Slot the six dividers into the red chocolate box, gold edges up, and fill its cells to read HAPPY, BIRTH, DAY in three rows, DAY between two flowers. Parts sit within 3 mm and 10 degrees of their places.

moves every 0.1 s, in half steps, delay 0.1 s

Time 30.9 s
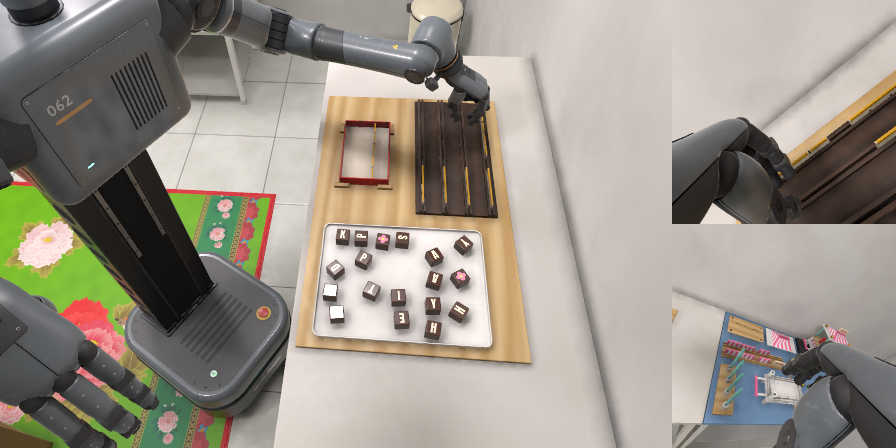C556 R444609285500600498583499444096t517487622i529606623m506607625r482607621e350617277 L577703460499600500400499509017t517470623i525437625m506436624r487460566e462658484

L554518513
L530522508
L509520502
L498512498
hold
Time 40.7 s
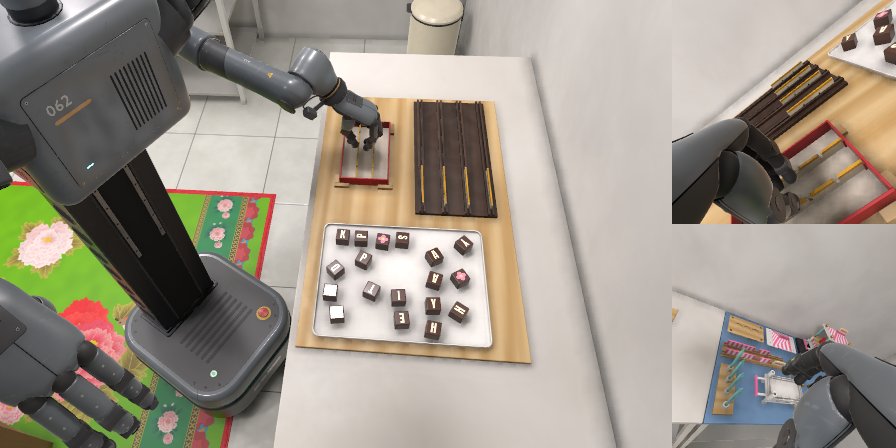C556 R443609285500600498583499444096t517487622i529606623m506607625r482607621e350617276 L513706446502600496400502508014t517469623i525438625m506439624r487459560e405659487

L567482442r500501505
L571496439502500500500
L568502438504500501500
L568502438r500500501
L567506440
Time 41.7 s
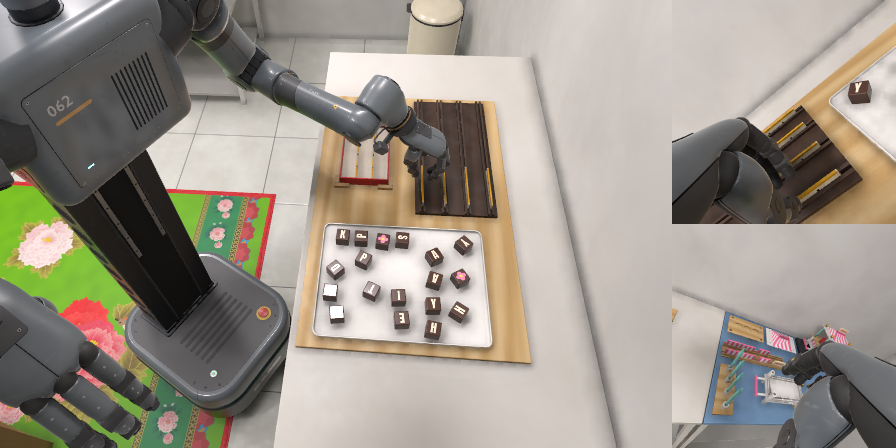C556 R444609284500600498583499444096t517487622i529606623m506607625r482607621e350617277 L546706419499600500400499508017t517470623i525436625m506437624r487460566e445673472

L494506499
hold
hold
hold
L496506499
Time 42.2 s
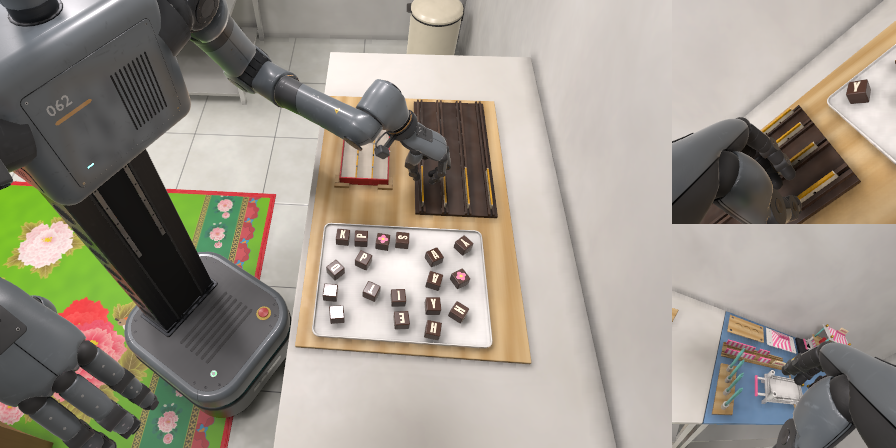C556 R444609285500600498583499444096t517487622i529606623m506607625r482607621e350617276 L546707419500600500400500508017t517470623i525436625m506437624r487460566e444673472

L494512499
L494522501
L496528501502500500500
L496526499
L496516499
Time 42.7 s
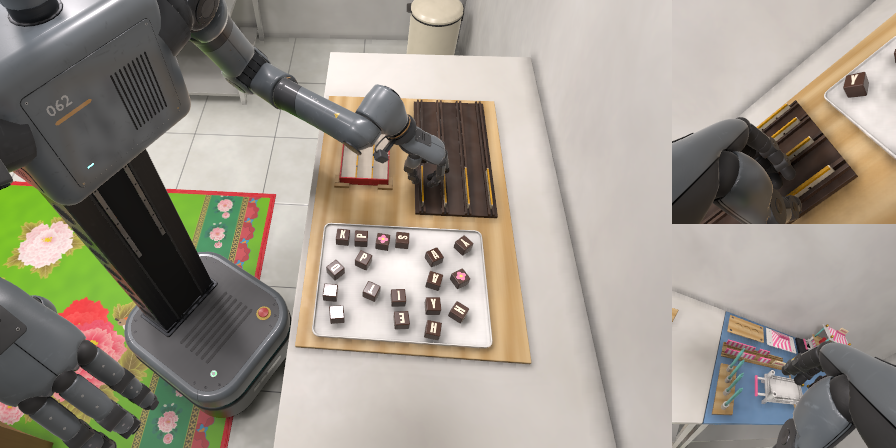C556 R443609285500600498583499444096t517487622i529606623m506607625r482607621e350617276 L545712420500600500400500508017t517470623i525436625m506437624r487460566e443674472

L496508499
hold
hold
hold
Lt500496501i499506500m500504501
hold
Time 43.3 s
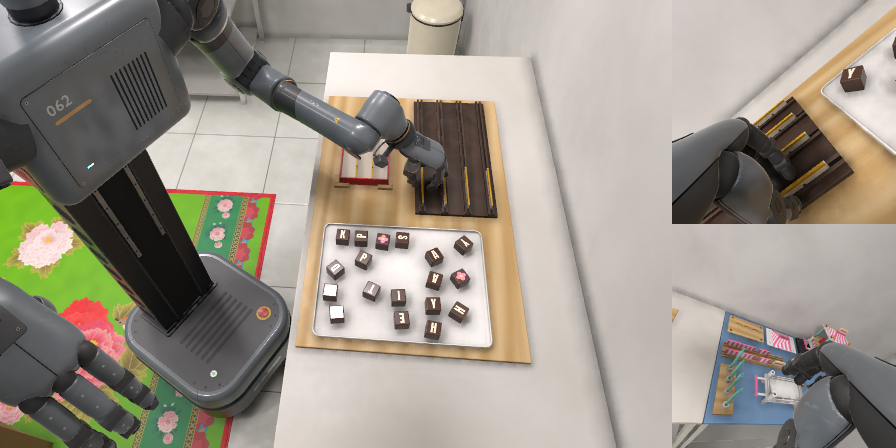C556 R443609285500600498583499444096t517487622i529606623m506607625r482607621e350617276 L545713419500600500400500508015t517469623i525438625m506438624r487460566e443674471

Lt500496500i499507499m500505500
Lt500494500i499507500m500506500
Lt500494500m500506500
Lt500495500i500505500m500506500
L496500499t500498499m500501499
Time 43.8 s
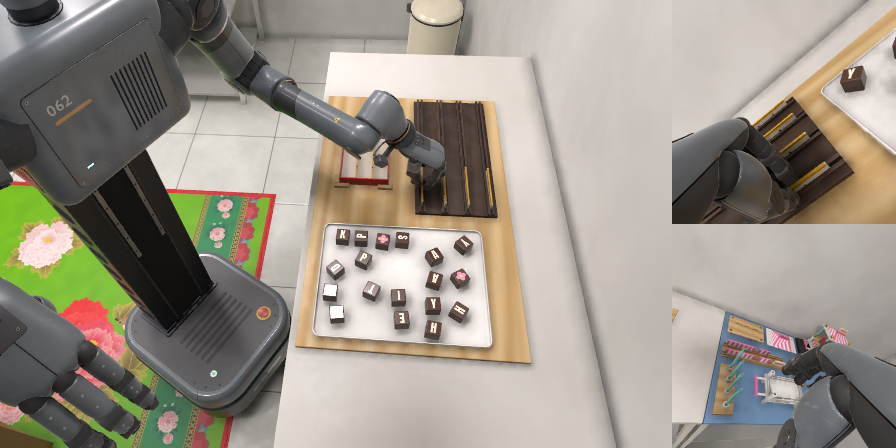C556 R443609285500600498583499444096t517487622i529606623m506607625r482607621e350617276 L545713419500600500400500508000t516463624i524446626m506446625r487460566e443674471

L496498499t501493497i500505498m500502498r500500499
L496492499t502488496i499507497m500504497r500500497
L496484499t502486495i499508496m500506497
L492470502500506500500r500500497e527488510
L484456503500514500500i499509497r500500497e524480525
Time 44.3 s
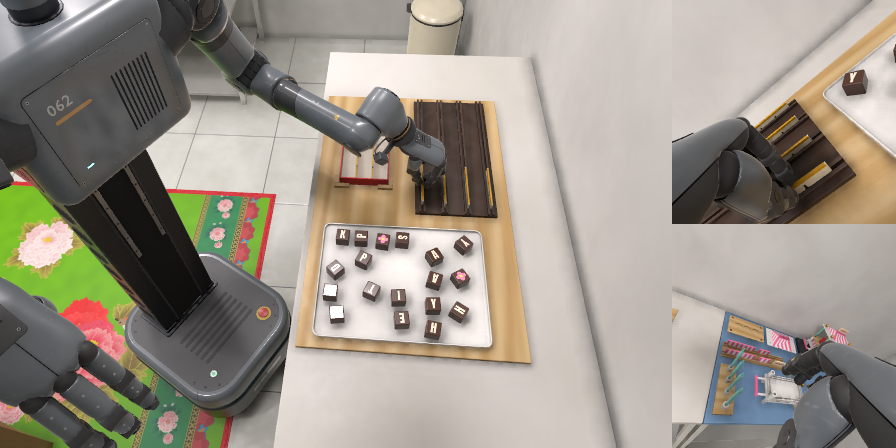C556 R444609284500600498583499444096t517487622i529606623m506607625r482607621e350617276 L545709420500600500400500509000t517461623i524447625m506446624r487460563e444673473

L472454510500534500500r500500497
L453466519500562500500r500500497
L438480526500582500500
L429492530500594500500r500499497
L427500531498598500500e508406582
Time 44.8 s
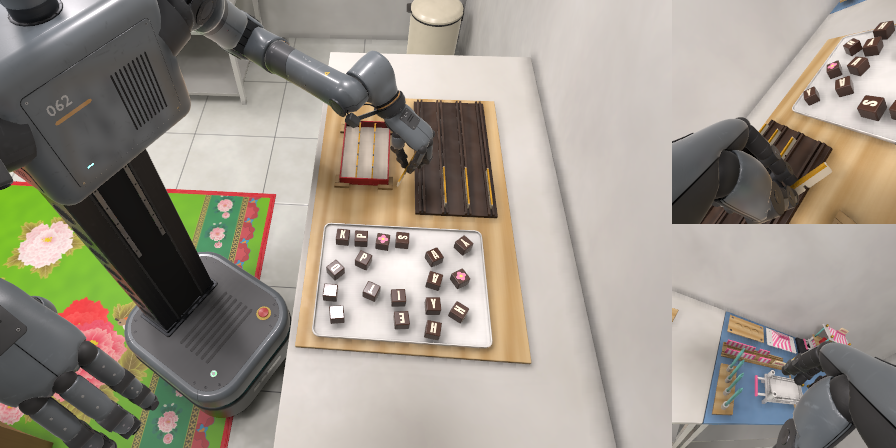C556 R443609285500600498583499444096t517487622i529606623m506607625r482607621e350617276 L533702425501600501423500564000t517461623i524447625m506446624r487460559e439658493

L427502531498598502500e520414561
L429506530498596502500r500499499e529432539
L432510527498592502500e535456519
L444516525498576502500e538480504
L461522517498552502500t501487496m500505498r500499499e536498494
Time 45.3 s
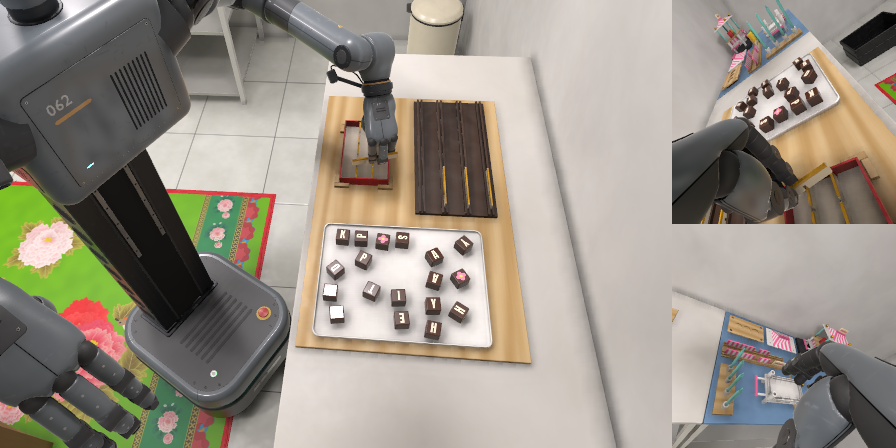C556 R443609285500600498583499444096t517487622i529606623m506607625r482607621e350617277 L516703433501600499496501600000t517461623i524447625m506446624r487458557e440641504

L475524510498530502500e531508491
L487518505e528510490
L494510501
hold
hold
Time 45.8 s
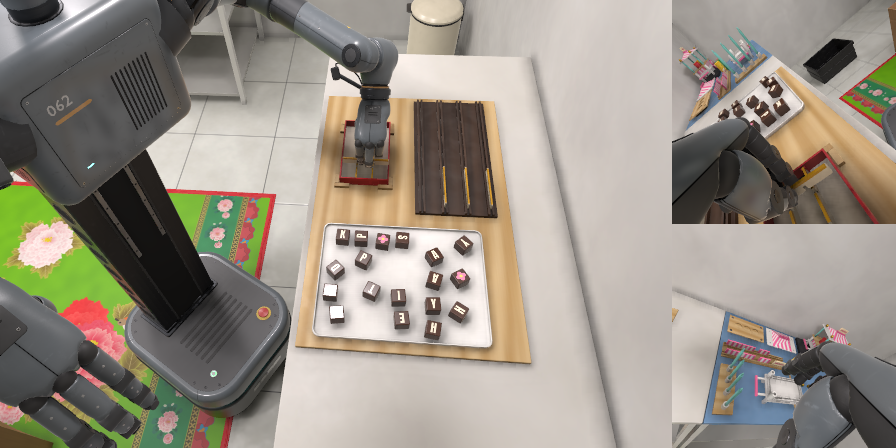C556 R443609285500600498583499444096t517487622i529606623m506607625r482607621e350617276 L513707434500600498509502600000t516461624i524447625m506446625r486457556e441641504

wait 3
L496500501
hold
hold
L496502501
hold
hold
L494506501496498501500
L493510504490496502500
L493512506488494503500
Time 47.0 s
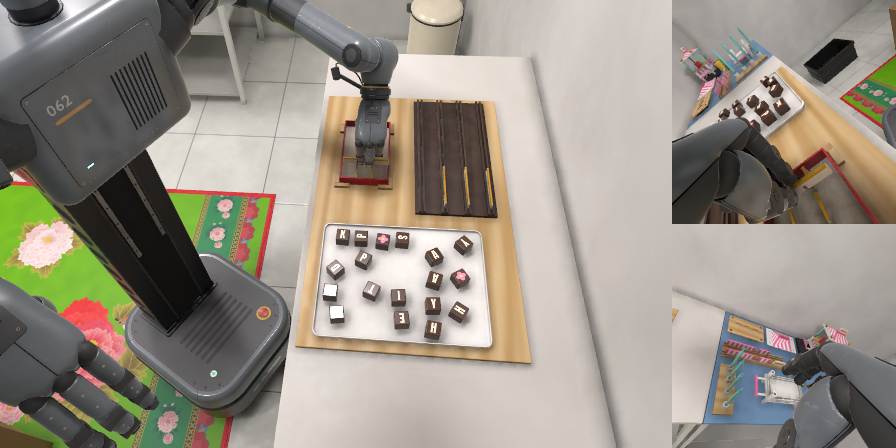C556 R443609285500600498583499444096t517487622i529606623m506607625r482607621e350617276 L513708434499600496508504600000t516461624i524447625m506446625r486457556e440642504

L495512503
L496512501
L496512499
L496512499
L496512499
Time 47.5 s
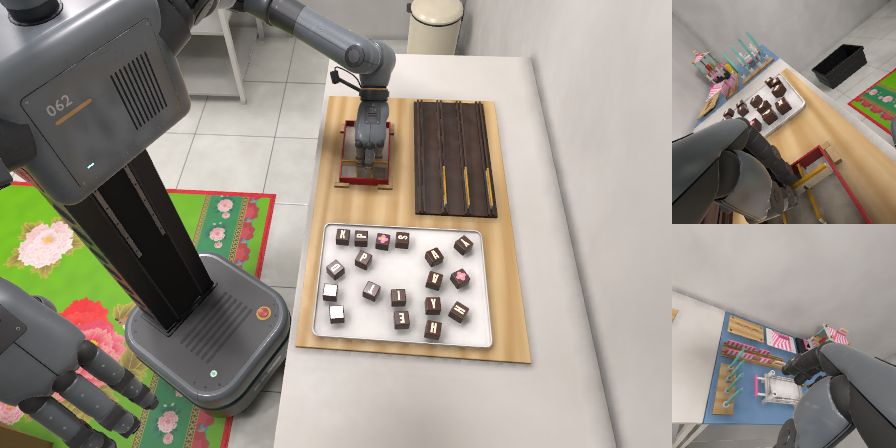C556 R444609285500600498583499444096t517487622i529606623m506607625r482607621e350617276 L513711435498600492506509599000t516461624i524447625m506446625r486457556e438644503

L496512499
L496512501
L496510501t503487495i499509496
hold
hold
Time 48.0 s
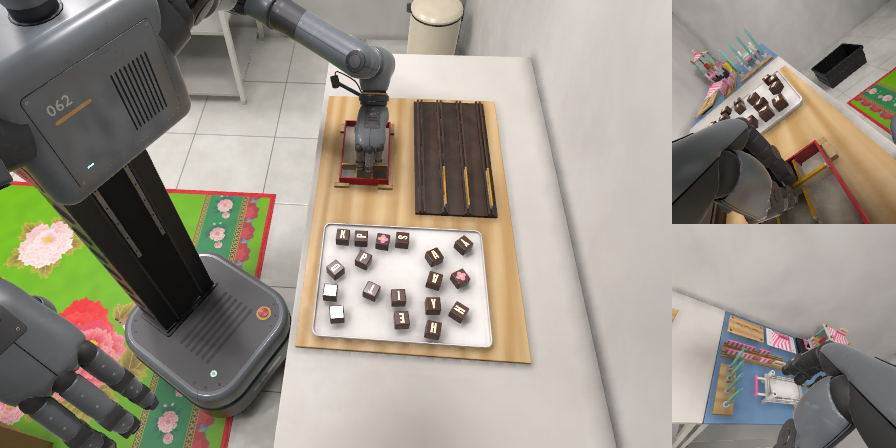C556 R443609285500600498583499444096t517487622i529606623m506607625r482607621e350617276 L513713435498600492506509599000t517461623i524447625m506446625r486457556e439645503

hold
Lt502491497i499506497m500504498
Lt500497499i500502499m500501499
Lt500501500i500499500m500499500
L496500501t500501500i500499500m500499500
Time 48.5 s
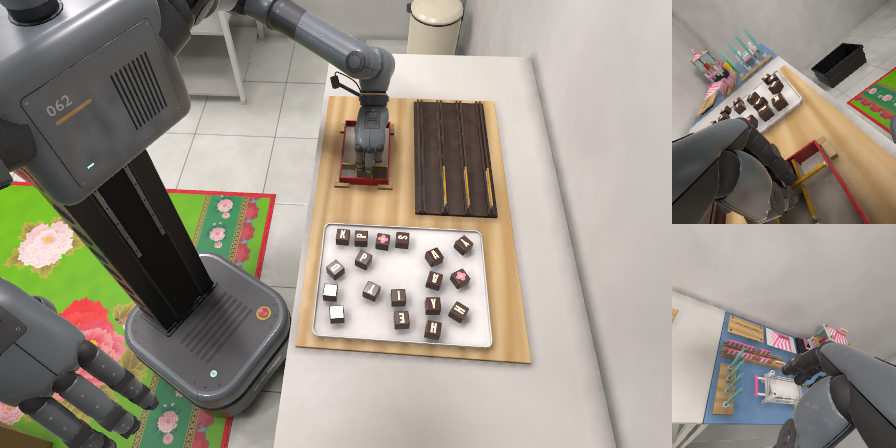C556 R443609285500600498583499444096t517487622i529606623m506607625r482607621e350617276 L513713435498600492506509599000t517462623i524446625m506445625r486457556e439645503

L496494501t500502500i500498500m500498500
L498484498500498500500t500502500i500498500m500497500
L509466494500488500500t500506500i501492500m500494500r500501502
L522452489502474500500t500506500i501492500m500493500r500501505
L547458479504450499500m500495500r500500506
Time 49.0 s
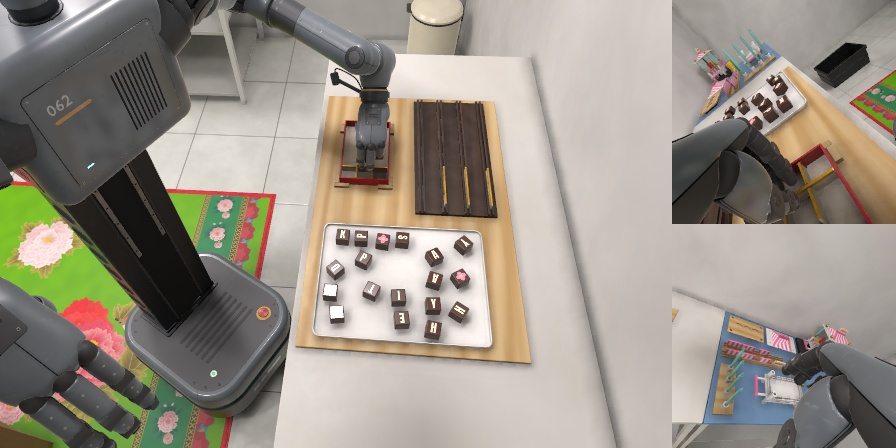C556 R443609285500600498583499444096t517487622i529606623m506607625r482607621e350617276 L515708434499600492499508600010t516467623i525440625m506440625r487458557e438643504

L569472470504426499500r500501505
L584486465506412499500r500501505
L592496463506408499500r500501504e546562451
L594500461504406499500e551588423
L591502459504406499500e560594403
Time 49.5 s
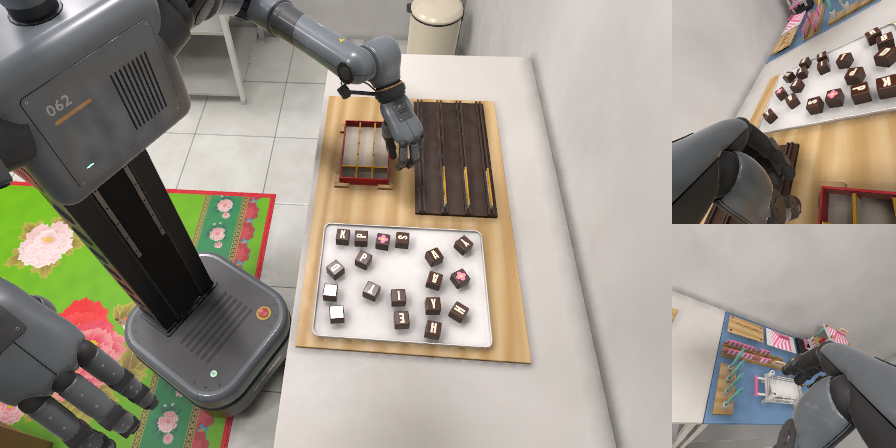C556 R443609285500600498583499444096t517487622i529606623m506607625r482607621e350617276 L536702427501600497433503574017t516470623i525436625m506436625r487459566e444655495

L586508463504410501500r500500501
L578512464502418502500
L558518473502440500500
L531524483502464500500
L510520492502484500500
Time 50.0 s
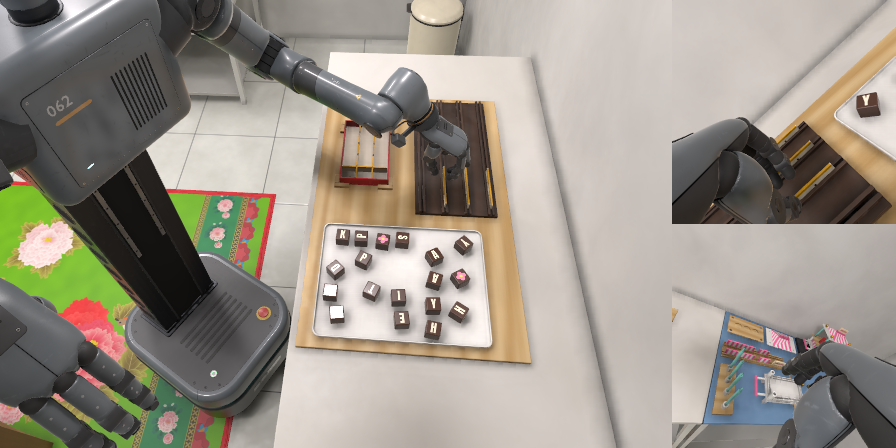C556 R444609284500600498583499444096t517487622i529606623m506607625r482607621e350617277 L557705419500600499401500514017t516470623i525436625m506436625r487459567e456669473

L499512496
hold
hold
hold
L496506501500498500500
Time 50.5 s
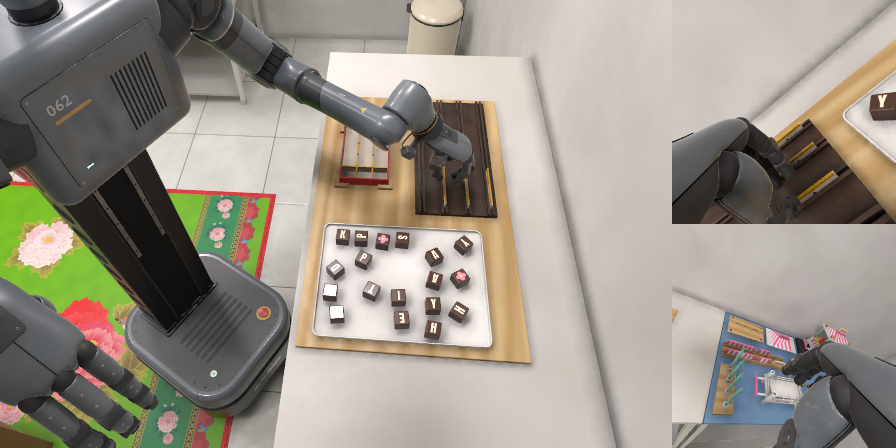C556 R443609285500600498583499444096t517487622i529606623m506607625r482607621e350617276 L558707418500600500400500510017t516470623i525436625m506436625r487459567e456670471

L494512501
L494522501
L494528501502498500500
L496524501
L496516499
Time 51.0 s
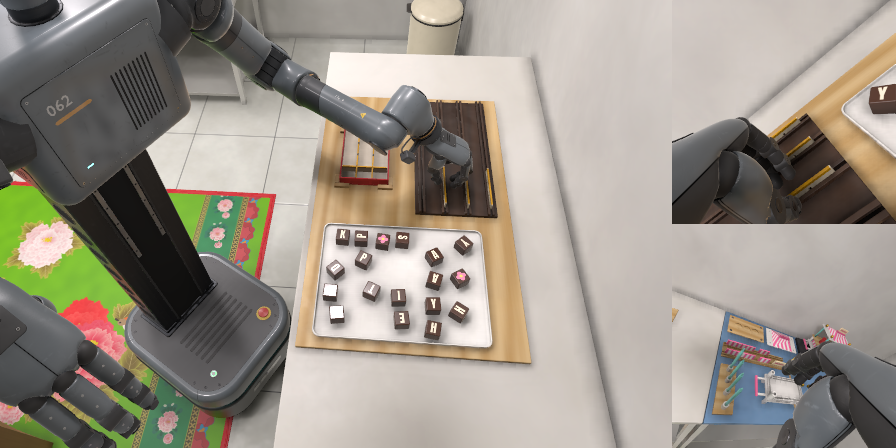C556 R443609285500600498583499444096t517487622i529606623m506607625r482607621e350617276 L558712419500600500400500508017t516470623i525436625m506436625r487459567e455671471

L496508499
hold
hold
hold
Lt500495500i499506500m500505500
hold
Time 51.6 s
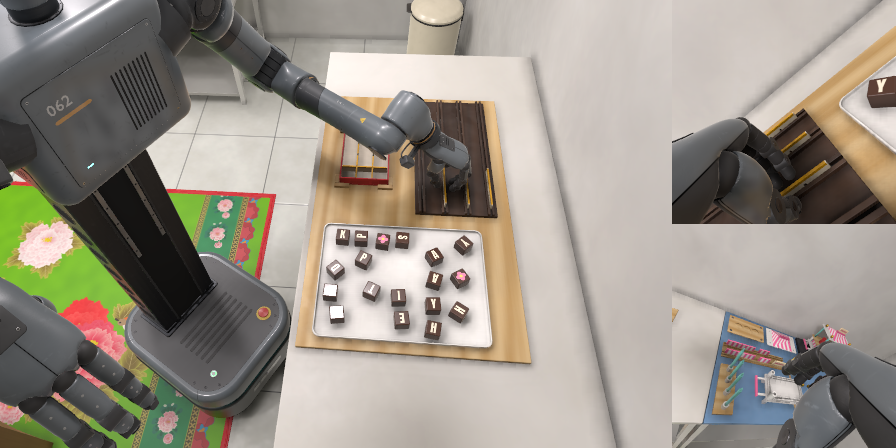C556 R443609285500600498583499444096t517487622i529606623m506607625r482607621e350617276 L558714419500600500400500508015t516469623i525437625m506437625r487459567e455671470

Li499507500m500505500
Lt500496500i499507499m500505500
Lt500496500i499507499m500505500
Lt500496500m500506500
Lt501499499i500501499m500502499
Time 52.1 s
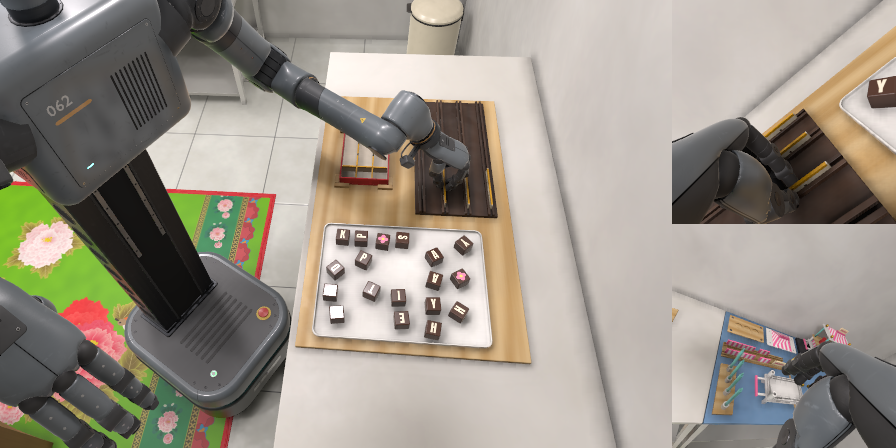C556 R443609285500600498583499444096t517487622i529606623m506607625r482607621e350617276 L558713419500600500400500508001t516463624i524446625m506444626r487459567e455671470

Lt501494498i500503499m500503498r500500499
Lt502489496i500506497m500505496r500500497
Lt501488496i499507497m500506496
L496498499i499508497m500506497r500500497
L496496499m500505498r500500497
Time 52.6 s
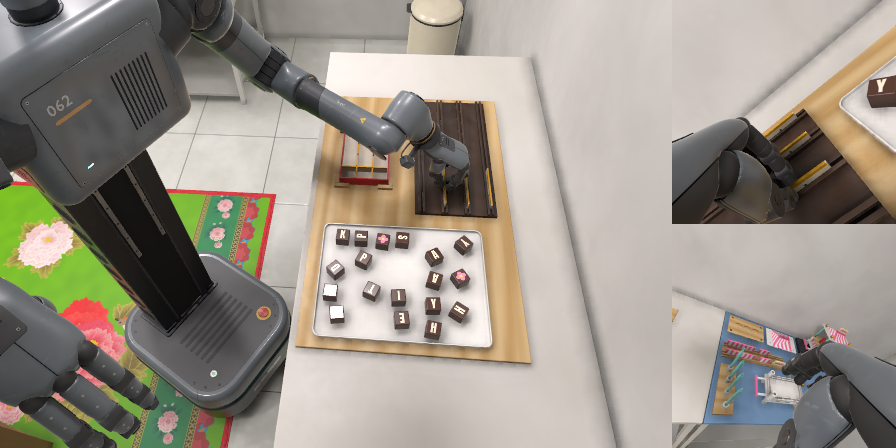C556 R443609285500600498583499444096t517487622i529606623m506607625r482607621e350617276 L558713419500600500400500508000t516461623i524447624m506446624r487459564e455671470

L496490499r500500497
L496484499r500500497
L492470502500506500500
L483456506500514500500m500504498r500499497
L461456519500534500500
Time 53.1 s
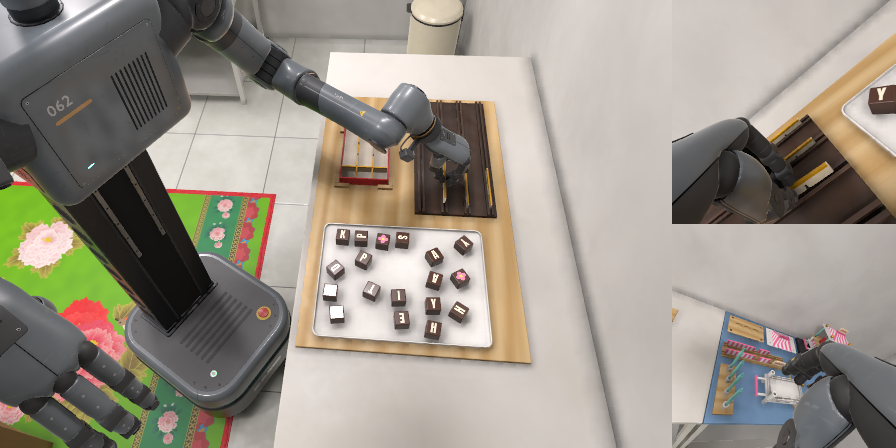C556 R444609284500600498583499444096t517487622i529606623m506607625r482607621e350617276 L557707419500600500401500512000t516461623i524447624m506446624r487459559e455670473

L436468535500562500500
L416480545500584502500r500499498
L405492550500594502500
L401498551498598502500
L399502553498598502500e490410564
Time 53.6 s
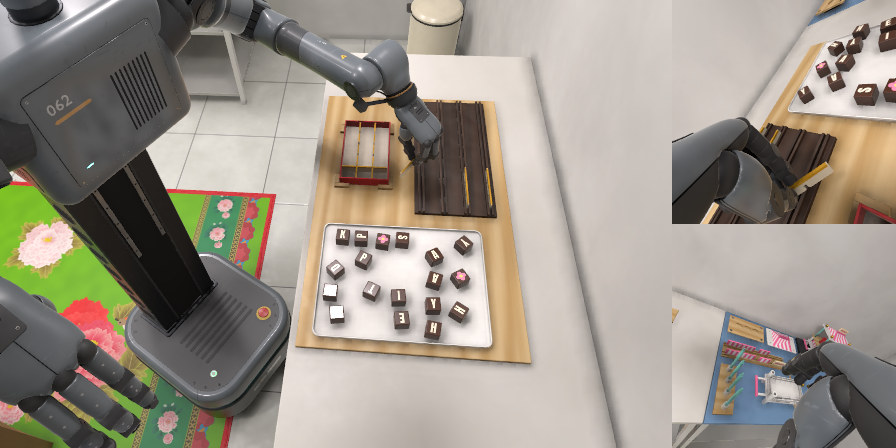C556 R443609285500600498583499444096t517487622i529606623m506607625r482607621e350617276 L535702431500600501436500576000t516461623i524447624m506446624r486458556e443650499

L403504550498596502500e498438537
L406512549497594503500
L423518542497578503500
L447524528498552502500
L469524515500528502500
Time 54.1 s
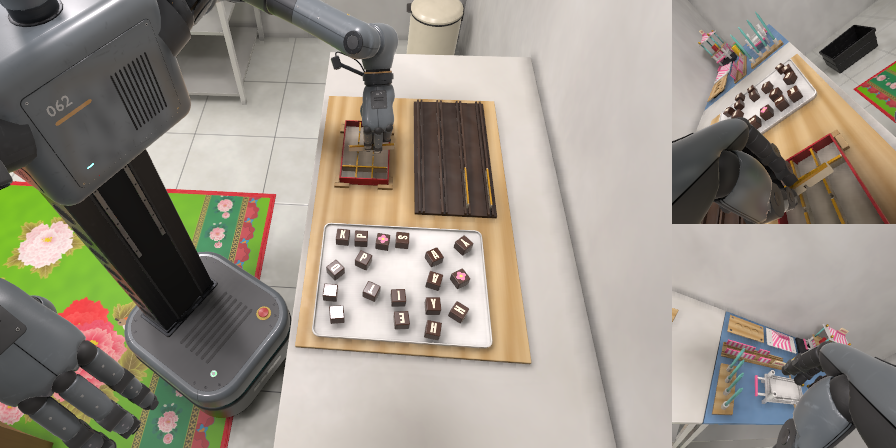C556 R443609285500600498583499444096t517487622i529606623m506607625r482607621e350617276 L515705443500600499504501600000t516461623i524447624m506446624r486458556e438639506

L485518505500512502500
L492510502
L496504501
hold
hold
L496502499500498500500
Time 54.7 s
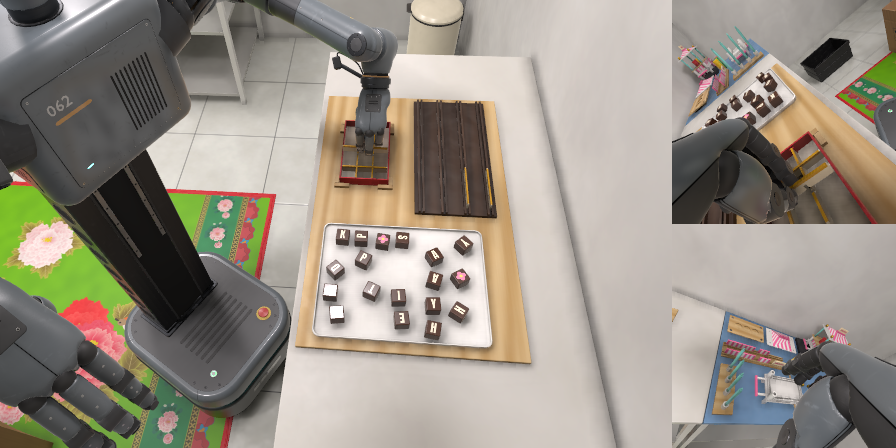C556 R443609285500600498583499444096t517487622i529606623m506607625r482607621e350617276 L513708443499600499509501600000t516461623i524447624m506446624r486458556e438639506

L496506501494496501500
L497510503488494503500
L498512502488494501500
L498512502
L496512501498500500500
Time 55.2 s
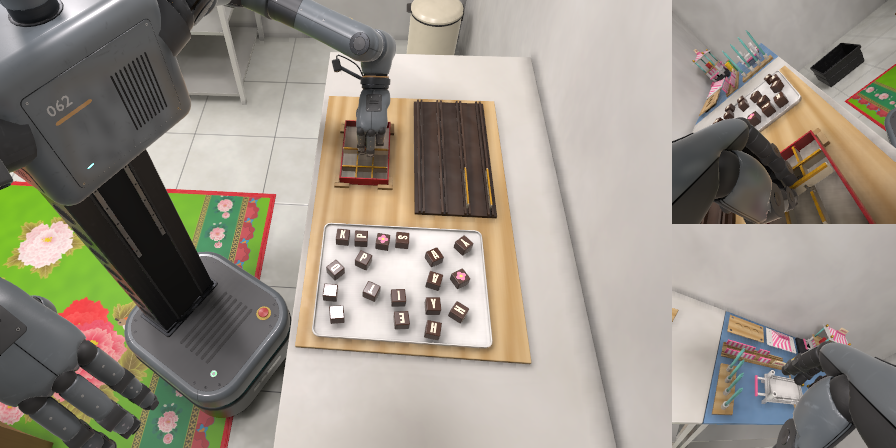C556 R443609285500600498583499444096t517487622i529606623m506607625r482607621e350617276 L514710444499600492505509599000t516461623i524447624m506446624r486458556e436642505

L494512499
L494512499
L496512499
L496510499
L496510501
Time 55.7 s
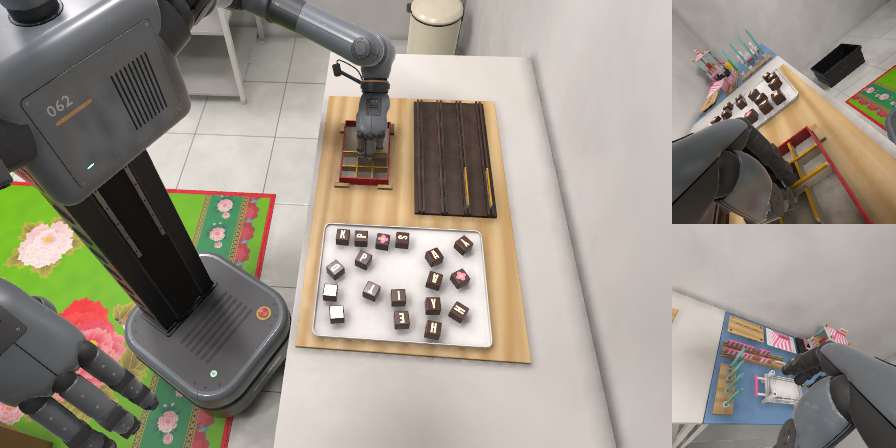C556 R443609285500600498583499444096t517487622i529606623m506607625r482607621e350617276 L514713444498600491505509599000t516461623i524447624m506446624r486458556e436643504

L496510501
hold
hold
hold
L496500499t501494498i500504498m500502499
Lt500501500i500501500m500501500
